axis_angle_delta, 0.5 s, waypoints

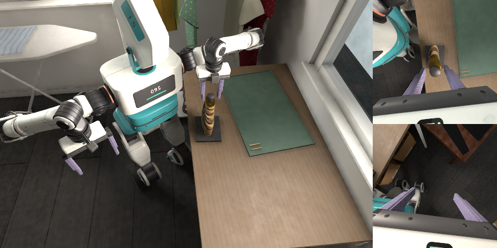R 320 -339 1092, 0 0 -100, 0 -100 0, 128. L 285 197 1058, 0 0 -100, 43 90 0, 60. Base. Camera 847 -304 1866, -50 33 -80, 57 82 -2

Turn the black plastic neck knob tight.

left position: 0.7 0.9 4.2; rotation: 0.00 -0.06 -1.00 0.2
base: 0.0 0.0 0.0
